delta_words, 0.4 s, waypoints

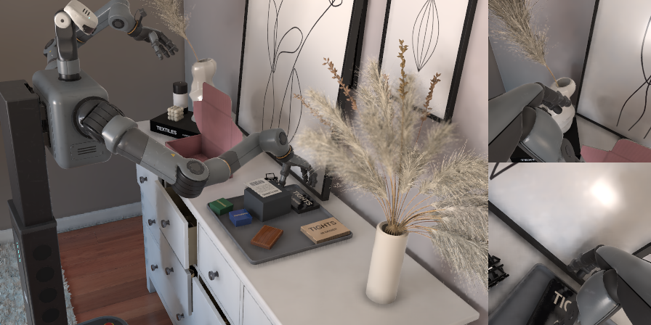R 202 903 1640, 1 100 -1, 88 0 47, 94, tips 17 -8 123, 29 102 125, 6 102 125, -18 102 121. L -277 552 2002, 60 77 -22, -30 -4 -95, 96, tips 17 13 122, 29 -106 123, 6 -107 125, -18 -107 121. Base. Camera 1922, 1 45 89, 100 -3 0

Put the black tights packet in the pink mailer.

R left 5 down 32 near 5 tipaway 0 open 1t500500500i500500500r500500500 L left 1 down 2 away 1 tipaway 0
